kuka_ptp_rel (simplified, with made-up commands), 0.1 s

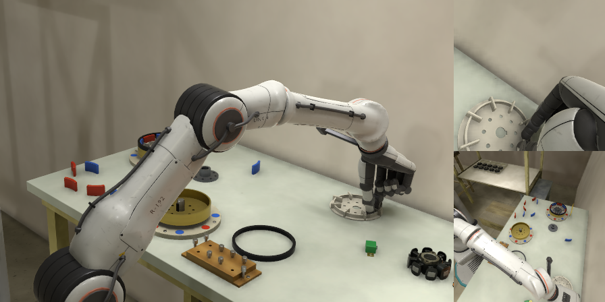R joints -12 39 67 -2 43 -25, 824 203 874, 0 0 -100, 94 35 0, 0, tips 22 54 177, 23 79 178, 9 62 106, -14 57 94, -30 55 85. Torso joints 371. Base. Camera -106 -846 1544, 41 83 -37, 90 -43 4

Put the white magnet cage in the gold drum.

PTP_REL {A1 0.05, A2 0.08, A3 -0.13, A4 0.02, A5 0.07, A6 -0.09}
SET_thumb({thumb_x -0.6, thumb_y -1.3, thumb_z 0.1})
